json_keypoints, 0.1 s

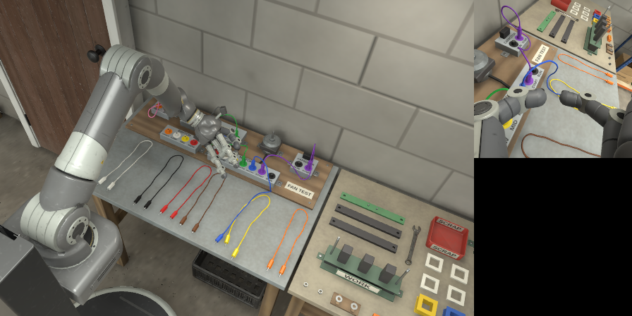R 659 -183 178, 11 -84 -53, -93 -28 25, 17, tips 0 -21 158, 30 120 161, 0 19 160, -30 123 158. Base. Camera -219 -559 1289, 59 25 -77, 46 -89 6
{"arm": {"points": [646.0, -82.4, 241.6, 676.0, -178.4, 173.7, 641.9, -188.6, 183.0], "thumb": [0.0, -21.1, 158.2], "index": [30.3, 119.9, 161.3], "middle": [0.0, 19.1, 159.9], "ring": [-30.3, 123.4, 158.2]}, "base": [0.0, 0.0, 0.000]}

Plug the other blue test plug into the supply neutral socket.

{"arm": {"points": [595.9, -103.5, 260.4, 619.9, -186.6, 175.2, 590.0, -202.2, 189.9], "thumb": [0.0, -21.3, 158.3], "index": [30.3, 124.8, 156.9], "middle": [0.0, 19.2, 159.8], "ring": [-30.3, 124.3, 157.5]}}
